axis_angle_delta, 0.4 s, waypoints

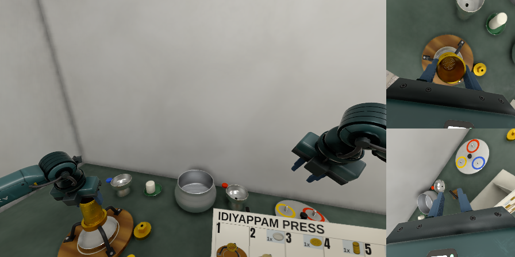R 465 -310 335, 55 -11 -83, -69 -62 -38, 32. L 525 356 174, 36 7 -93, 15 -99 -1, 57. Base. Camera 123 -1 584, 94 -1 -33, -1 -100 0

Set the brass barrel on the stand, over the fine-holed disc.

right position: 0.0 0.0 0.0
left position: -0.1 -0.1 -0.3; rotation: -0.96 0.03 -0.29 0.8; gripper: 4.8
base: 0.0 0.0 0.0
